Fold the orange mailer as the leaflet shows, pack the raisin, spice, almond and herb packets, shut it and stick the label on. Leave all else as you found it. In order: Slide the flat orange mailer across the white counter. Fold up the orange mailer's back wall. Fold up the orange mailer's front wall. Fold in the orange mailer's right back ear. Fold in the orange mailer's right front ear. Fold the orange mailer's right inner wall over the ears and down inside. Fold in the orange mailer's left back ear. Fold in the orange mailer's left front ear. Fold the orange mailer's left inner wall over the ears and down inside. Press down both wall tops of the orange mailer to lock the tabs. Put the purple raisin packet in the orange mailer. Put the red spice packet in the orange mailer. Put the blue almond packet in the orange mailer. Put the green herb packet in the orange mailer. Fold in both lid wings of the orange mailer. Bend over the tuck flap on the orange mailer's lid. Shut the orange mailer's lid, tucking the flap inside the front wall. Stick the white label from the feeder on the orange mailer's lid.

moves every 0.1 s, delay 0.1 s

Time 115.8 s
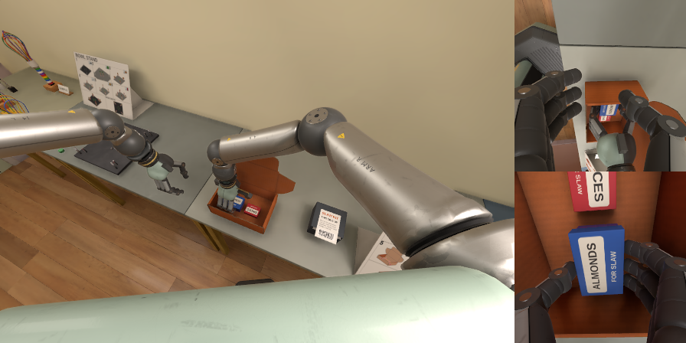C556 R476681337501600502463503407051t500465645i523533646m500533646r477533646e536569319 L428655340529596503537486592043t500531645i523470647m500470647r477470647e376545281 E495554

hold
Rt500507499i500496500m500497500r500496500
Rt500502500i500499500m500499500r500499500
Rt500499500i500501500m500501500r500501500
hold
Rt500499500i500501500m500501500r500501500
Rt500499500i500501500m500501500r500501500
Rt500497500i500503500m500503500r500503500
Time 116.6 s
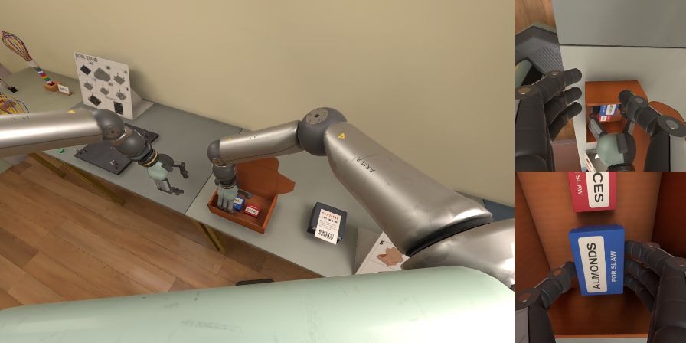C556 R476681337501600502463503407054t500463645i523535646m500535647r477535647e536569319 L428655340529596503537486592043t500531645i523470647m500470647r477470647e376545281 E495554

Rt500493500i500507500m500507500r500507500
Rt500491500i500510500m500510500r500510500
Rt500490500i500510500m500510500r500510500
hold
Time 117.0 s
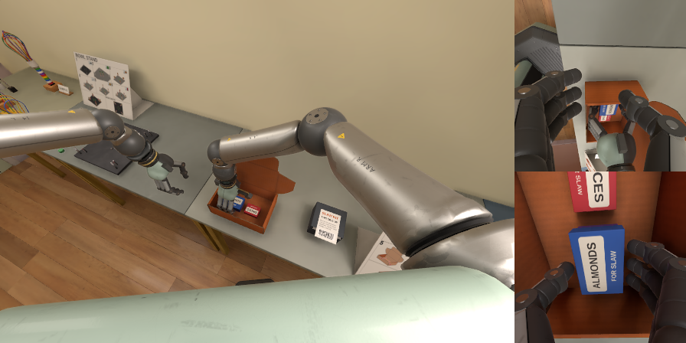C556 R476681337501600502463503407065t500458645i523541646m500541647r477541647e536569319 L428655340529596503537486592043t500531645i523470647m500470647r477470647e376545281 E495554

hold
hold
hold
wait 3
R501495499
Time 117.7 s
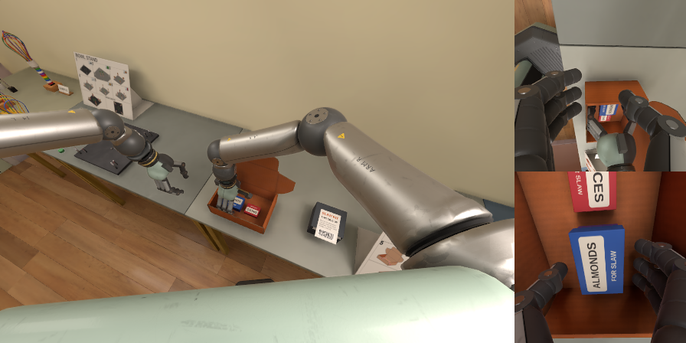C556 R476681337501600502463503407078t500451645i523547646m500547647r477547647e536569319 L428655340529596503537486592043t500531645i523470647m500470647r477470647e376545281 E495554

R501488498
R501471497
R503455494
R514449487
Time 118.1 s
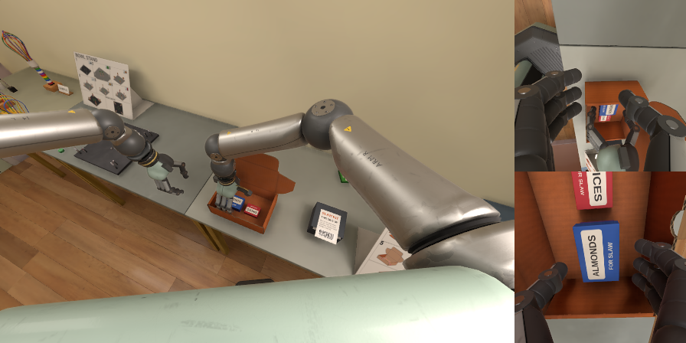C556 R476673336501600503463503407078t500451645i523547646m500547647r477547647e537566320 L428655340529596503537486592043t500531645i523470647m500470647r477470647e376545280 E495554

R528453479
R543465474
R552477470
R555485468e548483501 Le502502502
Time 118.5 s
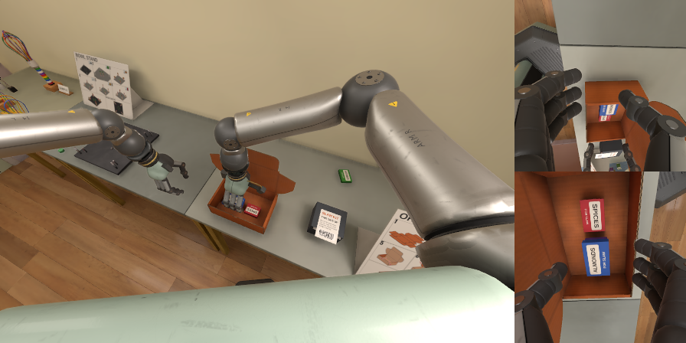C556 R490655327501600503463503407078t500451645i523547646m500547647r477547647e553554325 L428655340529596503537486592043t500531645i523470647m500470647r477470647e376545281 E495554

R556489468500501499500e543478497
R557492470500507499500e547483494
R557493472499514500500e552492490
R560493479499518500500e559495485
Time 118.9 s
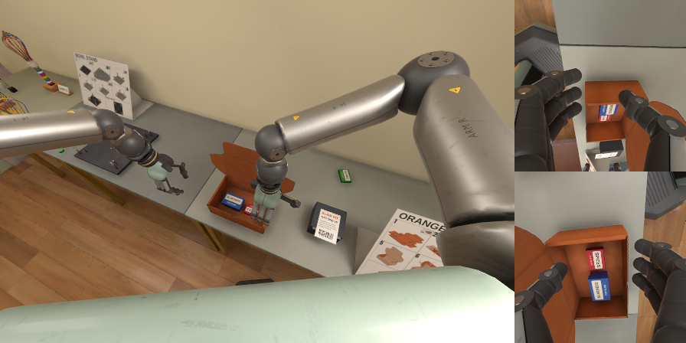C556 R514650314501600503456503410078t500451645i523547646m500547647r477547647e574546324 L428655340529596503537486592043t500531645i523470647m500470647r477470647e376546280 E495554

R564494487499520500500e563497478
R565496498499520500500e567498470
R564497509499520500500e562499464
R558497522500520500500e554499463
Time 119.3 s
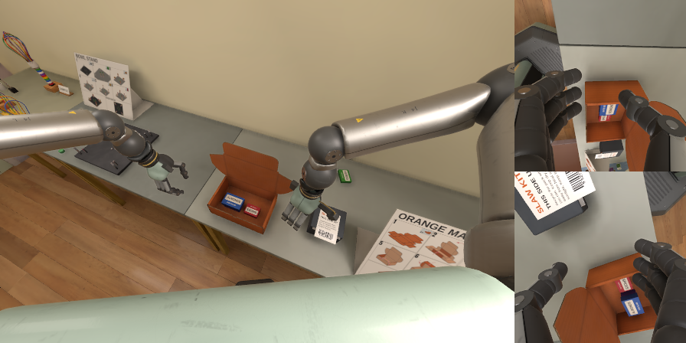C555 R541648311501600502431502427078t500451645i523547646m500547647r477547647e602544315 L428655340529596503537486592043t500531645i523470647m500470647r477470647e376546281 E495554

R554498533500521500500e542500466
R548500542499521500500e526502476
R543502547500520500500e515502485
R540503549500520500500e506504494
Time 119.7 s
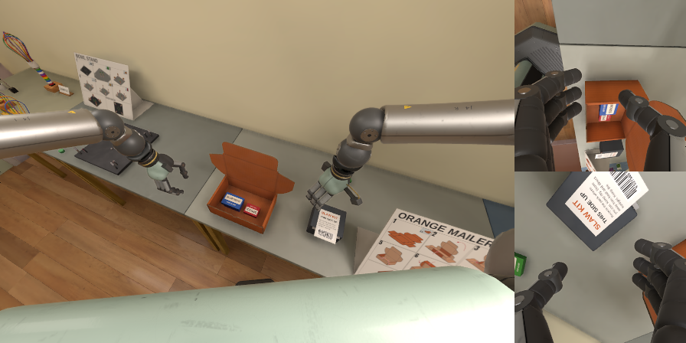C555 R563648327500600500412501452078t500451645i523547646m500547647r477547647e621544300 L428655340529596503537486592043t500531645i523470647m500470647r477470647e375546281 E495554

R540506549500520500500e502508499
R541510547500520500500
R541514545500520500500
R540518543501520500500
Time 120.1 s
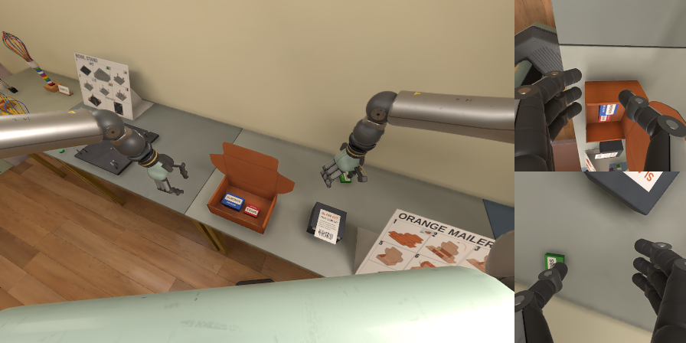C556 R581652349500600499402500481078t500451645i523547646m500547647r477547647e623547298 L428655340529596503537486592043t500531645i523470647m500470647r477470647e375546281 E495554

R540524541501519500500
R539529536501511499500
R536532532501503499500
R531530526
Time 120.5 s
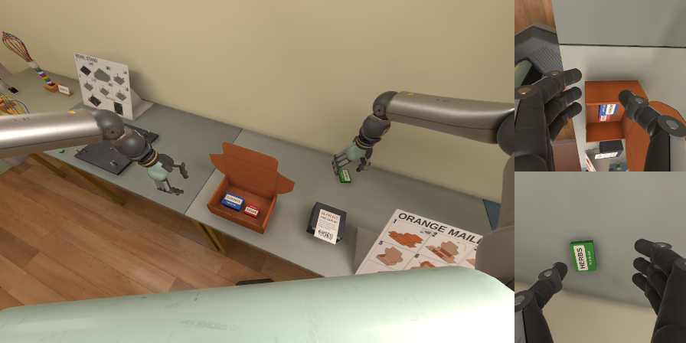C556 R598663367500600499400500503078t500451645i523547646m500547647r477547647e617554304 L428655340529596503537486592043t500531645i523470647m500470647r477470647e375546280 E495554

R523523519
R512512510
hold
R500498499
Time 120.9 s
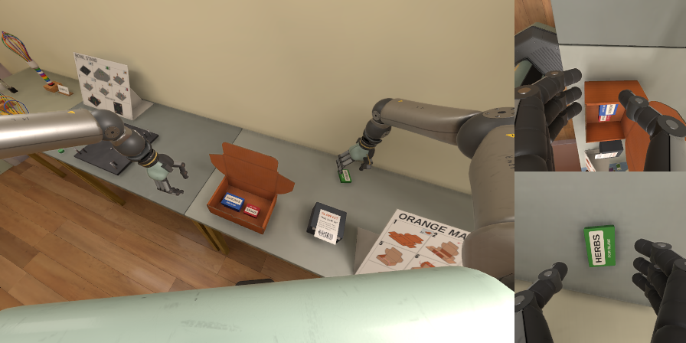C556 R606672374500600500400500502078t500451645i523547646m500547647r477547647e609561309 L428655340529596503537486592043t500531645i523470647m500470647r477470647e375546280 E495554

hold
R500502499t500503500i500498500m500498500r500498500
R500515500t500506500i500494500m500495500r500495500
R500529501t500509500i500491500m500492500r500491500
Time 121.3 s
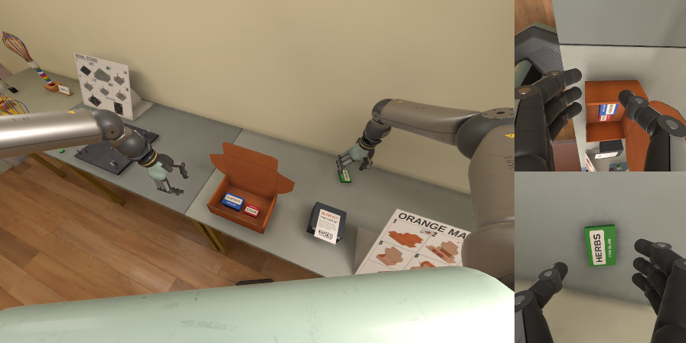C555 R607673375500600500400500502077t500452645i523546646m500546647r477546647e609562310 L428655340529596503537486592043t500531645i523470647m500470647r477470647e375546280 E495554

R500532500t500510500i500489500m500490500r500490500
R499527499500500500500t500510500i500489500m500489500r500489500
R499516499t500511500i500489500m500488500r500489500
R500508498t500508500i500498500m500493500r500494500
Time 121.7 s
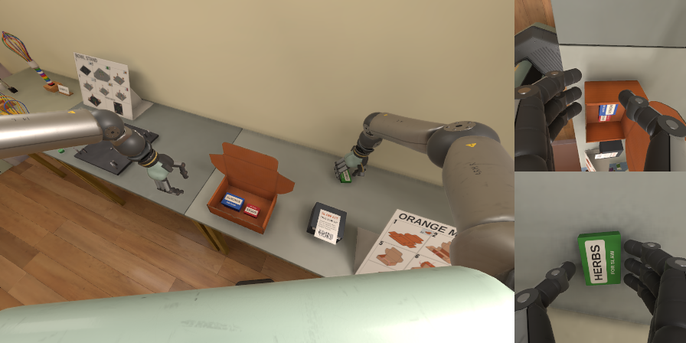C556 R607686375500600500400500502054t500463645i523534646m500535647r477535647e603571312 L428655340529596503537486592043t500531645i523470647m500470647r477470647e375546280 E495554

R500503498t500504500i500498500m500498500r500498500
Rt500507498i500496499m500497499r500497499
Rt500508498i500494499m500496499r500495499
hold
Rt500508498i500495499m500495499r500495499
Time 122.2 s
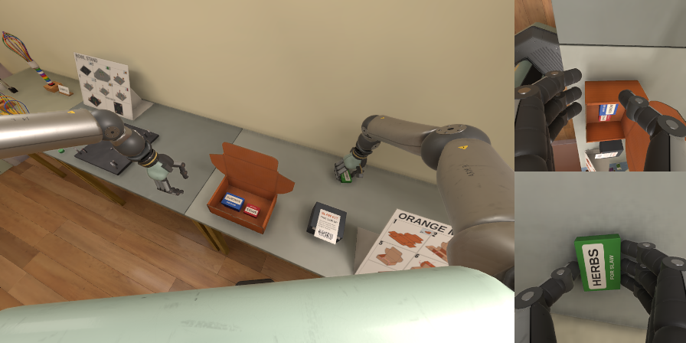C556 R607688375500600500400500502044t500468645i523530646m500530646r477530646e601573312 L428655340529596503537486592043t500531645i523470647m500470647r477470647e375546280 E495554

Rr500495499
hold
R500495498
R499479497e507482501
R497462496e516470497
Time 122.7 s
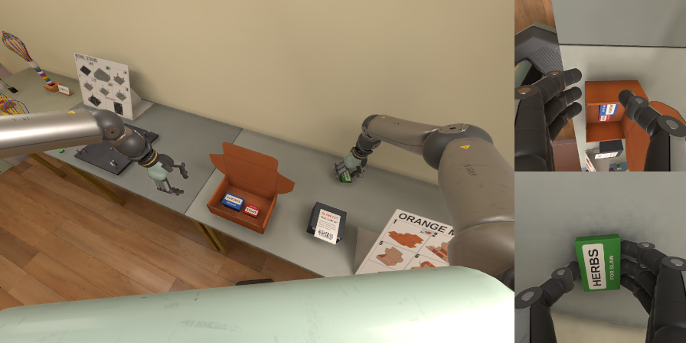C556 R607686375500600500400500502043t500469644i523529646m500530646r477530646e601573312 L428655340529596503537486592043t500531645i523470647m500470647r477470647e375546280 E495554

R489452486500499500500
R478451476500497500500
R470454469500490500500
R466459465500483500500
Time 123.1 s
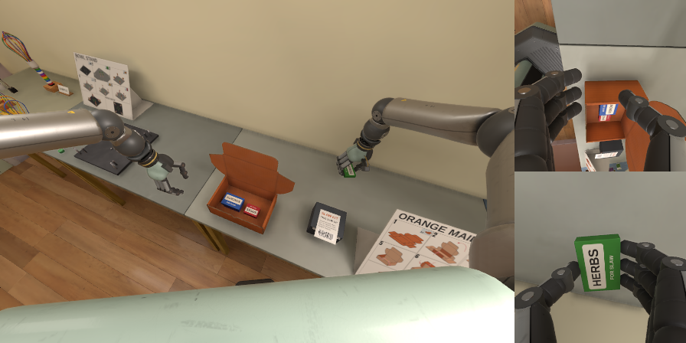C556 R600666368500600501400500499043t500469644i523529646m500530646r477530646e614558307 L428655340529596503537486592043t500531645i523470647m500470647r477470647e375546280 E495554

R463466461500479499500
R462473459499479499500e511483489
R460479456499479499500e506486493
R459484454499480500500e503490496
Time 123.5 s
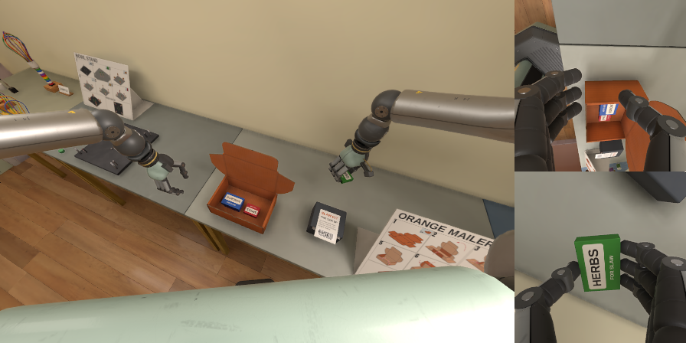C556 R584652351501600502405502468043t500469644i523529646m500530646r477530646e623548299 L428655340529596503537486592043t500531645i523470647m500470647r477470647e375546281 E495554

R460489452499480500500
R460492451500479500500
R460496451500479499500
R459498453500480499500
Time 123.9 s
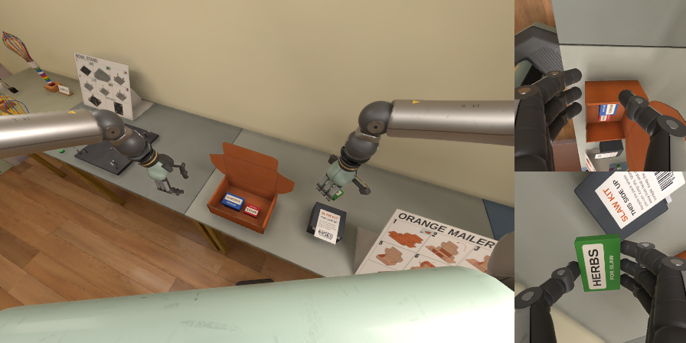C555 R567648330502600502420503440043t500469644i523529646m500530646r477530646e624545297 L428655340529596503537486592043t500531645i523470647m500470647r477470647e375546281 E495554

R455500455500480500500e476499523
R452501459499480500500e464498531
R447503468499480500500e451500537
R443504479500480500500
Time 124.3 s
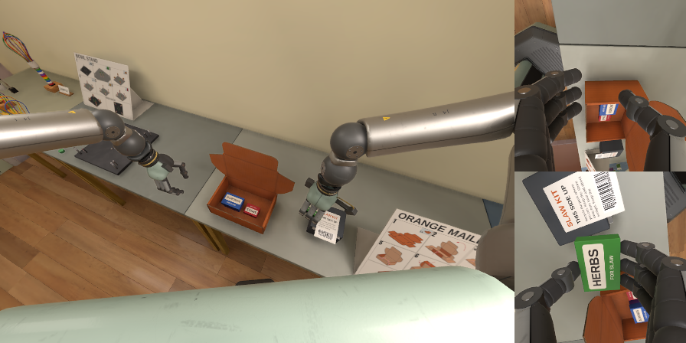C555 R544649311502600503445503417043t500469644i523529646m500530646r477530646e607545311 L428655340529596503537486592043t500531645i523470647m500470647r477470647e375546281 E495554

R440506493500483500500
R441508507500488500500
R444509519500493501500
R448510526e450508512
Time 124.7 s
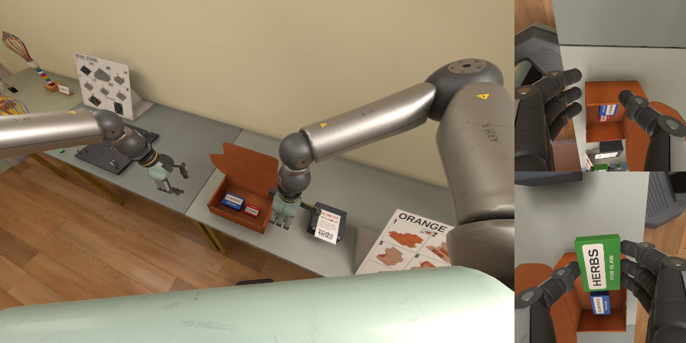C556 R522652311502600503462504408043t500469644i523529646m500530646r477530646e587547321 L428655340529596503537486592043t500531645i523470647m500470647r477470647e376546281 E495554

R451516530e451510509 Le502502502
R456522529
R467534524
R481544518
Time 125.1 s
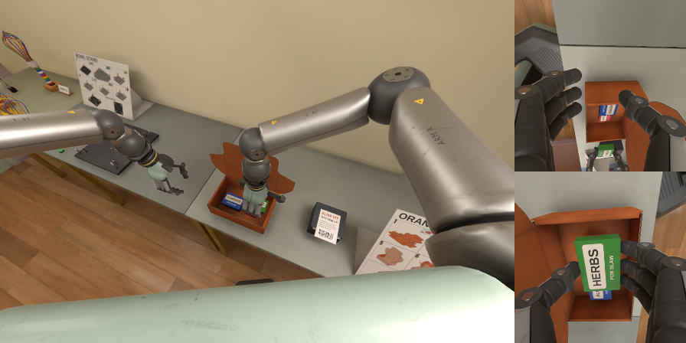C556 R500660324502600503463503407043t500469644i523529646m500530646r477530646e565552325 L428655340529596503537486592043t500531645i523470647m500470647r477470647e376546280 E495554

R494544511
R502537505
R504526502
R503516499500500500500
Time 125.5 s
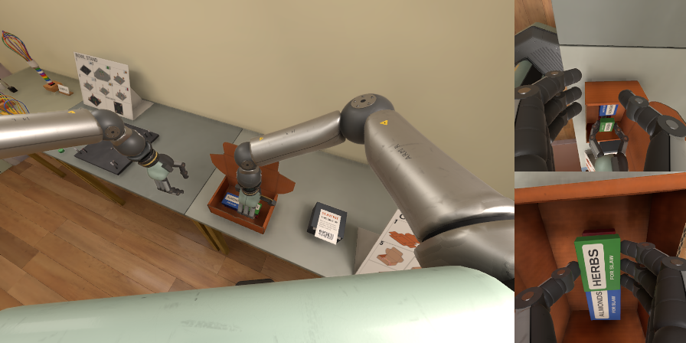C556 R497678328501600503463503407043t500469644i523529646m500530646r477530646e557565324 L428655340529596503537486592043t500531645i523470647m500470647r477470647e376546280 E495554

R501508499
R500504499
R501501499
hold
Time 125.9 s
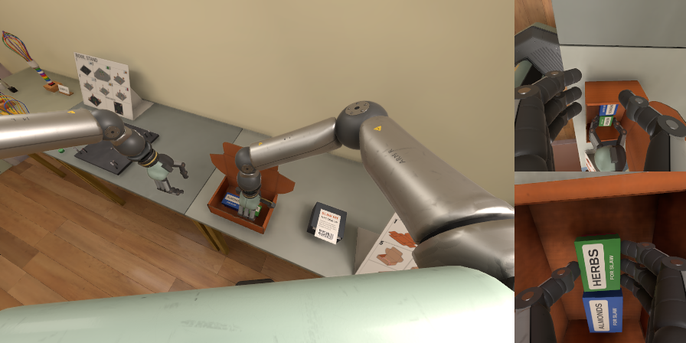C556 R497682328502600503463503407043t500469644i523529646m500530646r477530646e556568323 L428655340529596503537486592043t500531645i523470647m500470647r477470647e376546280 E495554

hold
hold
Rt500506499m500496499r500496499
Rt500502500i500499500m500499500r500499500
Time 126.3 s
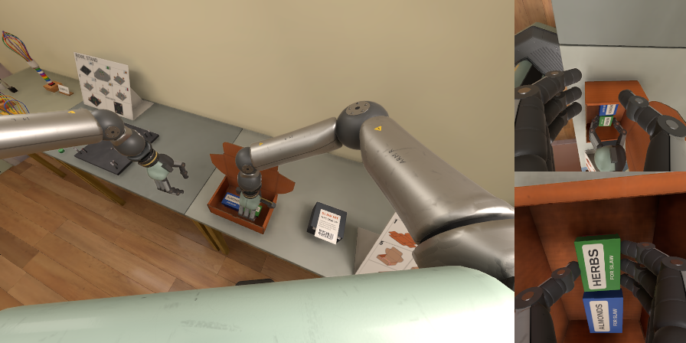C556 R497682328502600503463503407043t500469644i523529646m500530646r477530646e556568323 L428655340529596503537486592043t500531645i523470647m500470647r477470647e376546280 E495554

Rt500499500i500501500m500501500r500501500
hold
Rt500499500i500501500m500501500r500501500
Ri500501500m500501500r500501500
Rt500497500i500503500m500503500r500503500
Rt500493500i500506500m500506500r500506500
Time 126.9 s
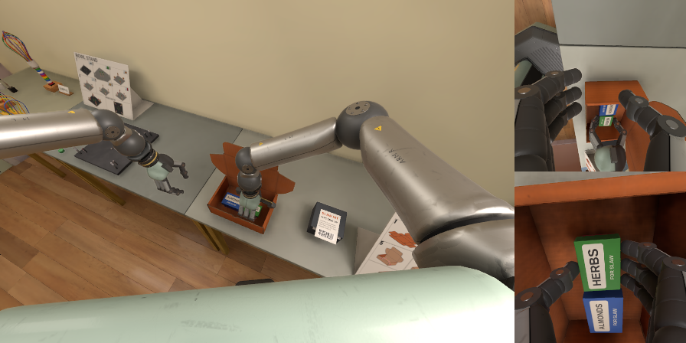C556 R497682328502600503463503407047t500466645i523531646m500531646r477531646e556568323 L428655340529596503537486592043t500531645i523470647m500470647r477470647e376546280 E495554

Rt500494500i500506500m500506500
Rt500496500r500504500
hold
hold
hold
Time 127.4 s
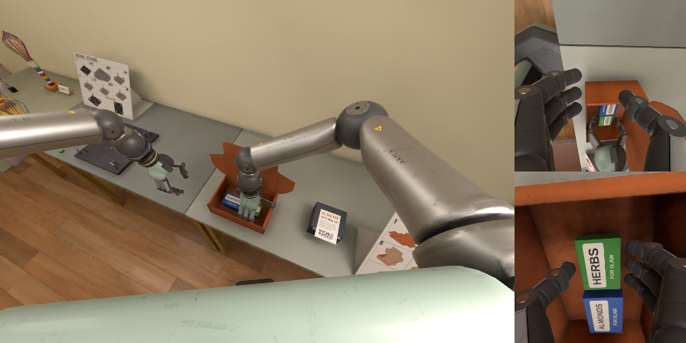C556 R497682328502600503463503407059t500461645i523537646m500537646r477537646e556568323 L428655340529596503537486592043t500531645i523470647m500470647r477470647e376546280 E495554

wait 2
R501495499
R501489499
R502474498502500501500e505481503
R504459495503500502500
R509452486505500503500
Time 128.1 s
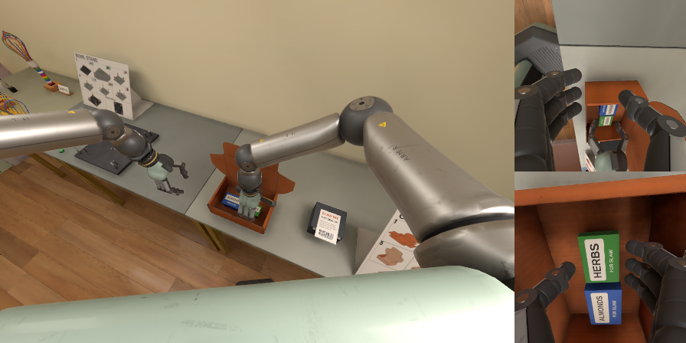C556 R497676328501600504463504407059t500461645i523537646m500537646r477537646e558564324 L428655340529596503537486592043t500531645i523470647m500470647r477470647e376546280 E495554

R515453475507500504500
R519454469507499504500
R520458469506499504500e521471497
R517465473505500503500e514475497
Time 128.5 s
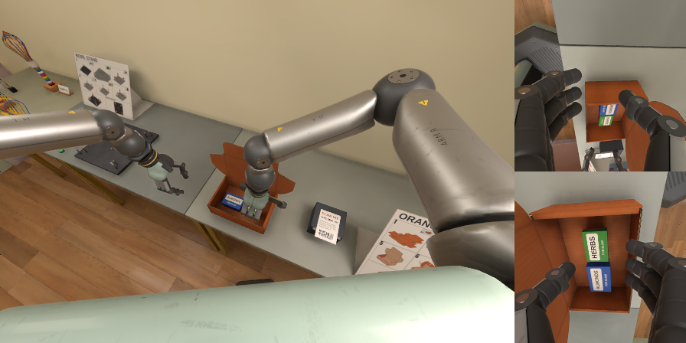C556 R502656319495599514463511408059t500461645i523537646m500537646r477537646e569552325 L428655340529596503537486592043t500531645i523470647m500470647r477470647e376546280 E495554

R513473478
R507485487
R503496495
hold
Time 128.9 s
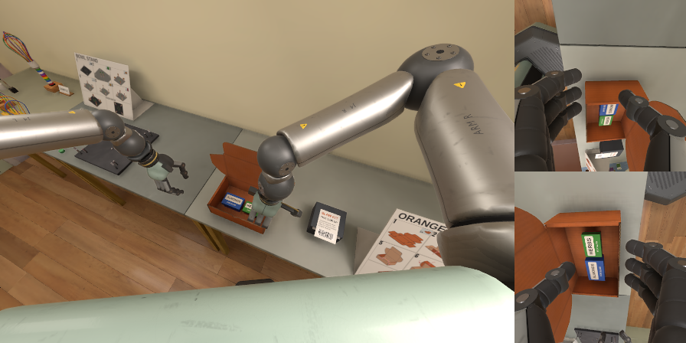C555 R508644311492598518462514408059t500461645i523537646m500537646r477537646e573543324 L428655340529596503537486592043t500531645i523470647m500470647r477470647e376546281 E495554

hold
hold
hold
B500503497
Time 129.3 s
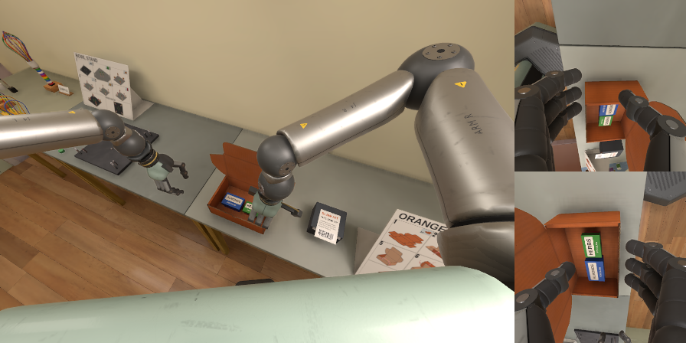C556 R508644311493598518462514408059t500461645i523537646m500537646r477537646e573543324 L428655340529596503537486592043t500531645i523470647m500470647r477470647e376546281 E495554

B500511488
B499522474
B499533462
B500543451
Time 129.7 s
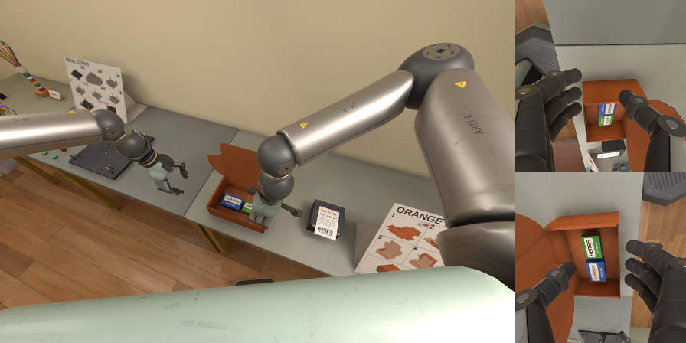C556 R507644311492598518462513408059t500461645i523537646m500537646r477537646e571543325 L427655340529596503537486592043t500531645i523470647m500470647r477470647e375546279 E495554

B500550443
B500554437
B501556435
B501557434
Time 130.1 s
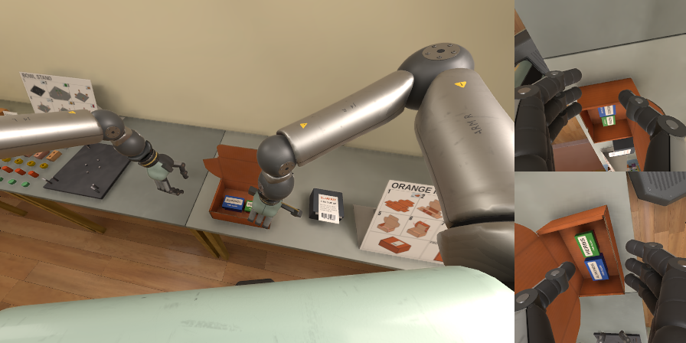C555 R508644311493598518462514408059t500461645i523537646m500537646r477537646e574543327 L428655340529596503537486592043t500531645i523470647m500470647r477470647e378546278 E495554

B501554437
B500549442
B500542451
B500533462
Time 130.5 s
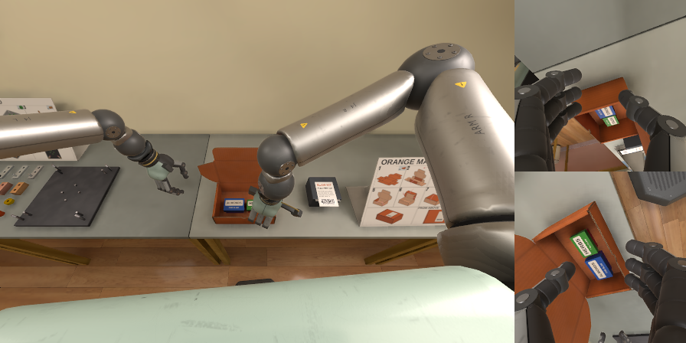C555 R508644311493598518462514408059t500461645i523537646m500537646r477537646e574543326 L428655340529596502537486592043t500531645i523470647m500470647r477470647e378546279 E495554

B500522474
B499510488
hold
hold
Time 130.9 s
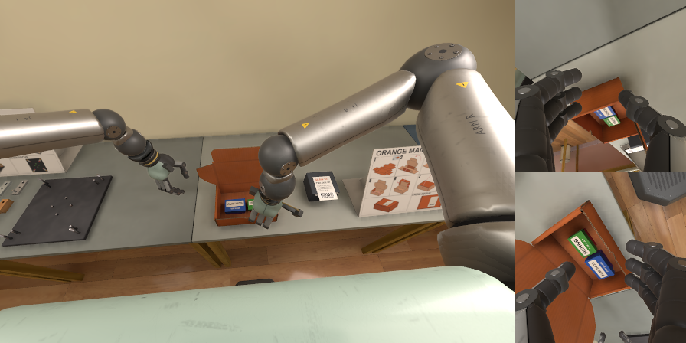C556 R509644311493598518462514408059t500461645i523537646m500537646r477537646e575543324 L429655340529596502537486592043t500531645i523470647m500470647r477470647e378546281 E495554

hold
hold
hold
R503495507t500502500i500498500m500498500r500498500 L499491499
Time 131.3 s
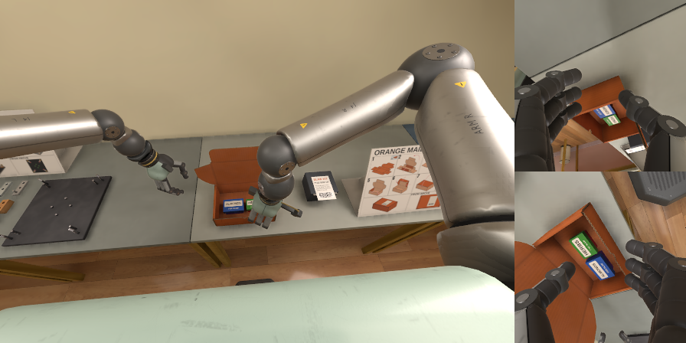C555 R507644311493598518462514408059t500461645i523537646m500537646r477537646e573543324 L428655340529596503537486592043t500531645i523470647m500470647r477470647e375546281 E495554

R509492515500499500500t500505500i500495500m500495500r500495500 L501481499501502500500
R512490518500493499500 L504477499505513503500e499491498
R512490517499485498500t500505500i500495500m500495500r500495500 L504479498509525506500e500493499
R510490518498475497500t500501500i500500501m500500501r500500501 L503479498511531507500
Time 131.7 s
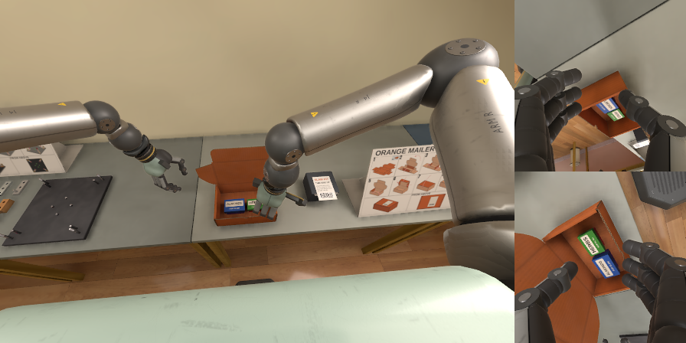C556 R511641317493598517470514406051t500464645i523533646m500533646r477533646e579541323 L428648340527596504550483585043t500531645i523470647m500470647r477470647e375543279 E495554

R509491519498467495500t500504500i500498500m500498500r500498500 L501479499512533507500
R509490519498463495500t500501500i500499500 L501479499513534507500
R509490518498462495500t500501500i500499500m500499500r500499500e507487495 L501480498513534507500
R509490518498462494500t500504500i500497500m500497500r500497500 L503480499512533507500
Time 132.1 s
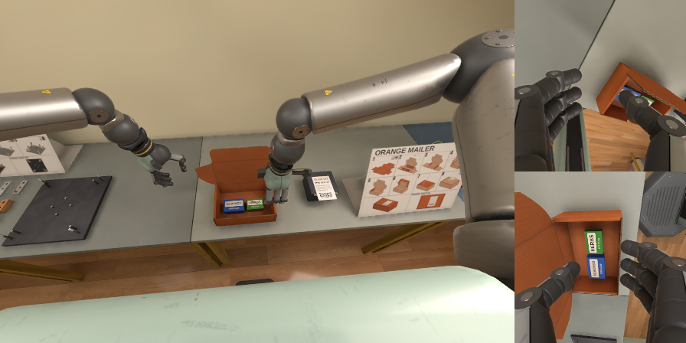C556 R514637326492599509519510402047t500467645i523532647m500532647r477531647e586537320 L428639340520597510586478546043t500531645i523470647m500470647r477470647e374538277 E495554

R509490518498461494500t500501500i500499500m500499500r500499500 L506480501512533507500e498494496
R509491518497462495500t500504500i500498500m500498500r500498500 L509485504512534507500
R509491518498462495500t500500501m500499500r500499500 L512491506512534507500
R509491517501462495500t500499500r500499500 L516497508512534507500
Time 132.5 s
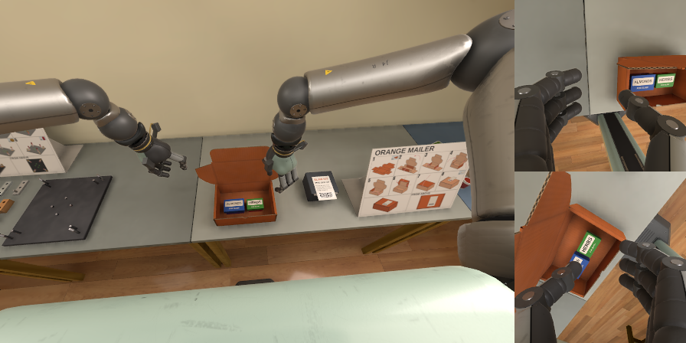C555 R518633334497600502570503429043t500469645i523530647m500530647r477530647e586531319 L431632342517597519598484493043t500531645i523470647m500470647r477470647e373534275 E495554

R509490517504463497500t500499500r500501500 L517502509513533507500
R510490517507463499500e505486494 L517504508513532506500
R511490516510463500500e510487492 L517504508511529506500
R511490516511463500500e516490491 L517504508506518504500
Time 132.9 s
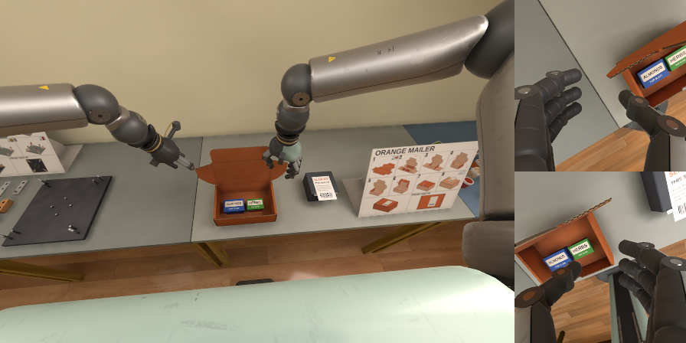C556 R522629342498600508598504478044t500468645i523529647m500530647r477530647e586526317 L438633346519594527584499445043t500531645i523470647m500470647r477470647e375534277 E495554

R511490517511463500500e519493490 L516504509
R511491518510463501500e521496489 L511502506
R511493518510463501500i500501500
R511495518511463500500
